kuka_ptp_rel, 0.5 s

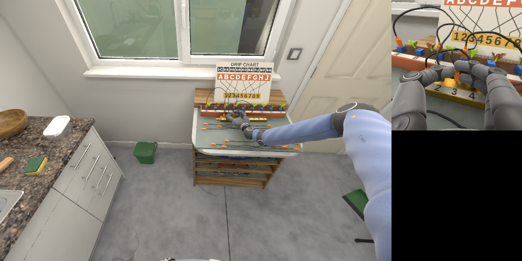R joints 74 32 -135 69 39 -30 -169, 1071 -258 910, 95 22 -21, 22 -98 0, 1, tips 0 -14 158, 15 4 160, -15 15 161. Torso joints 897. Base. Camera 138 -5 1712, 68 2 -73, 2 -100 0

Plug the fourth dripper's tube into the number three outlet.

PTP_REL {A1 -0.14, A2 0.16, A3 -0.08, A4 0.06, A5 0.24, A6 0.07, A7 -0.10}
GRIP(0.0)
SET_thumb({thumb_x 0.0, thumb_y -5.9, thumb_z 5.0})
SET_index({index_x 0.0, index_y 5.0, index_z 4.0})
SET_middle({middle_x 0.0, middle_y 5.0, middle_z 4.1})
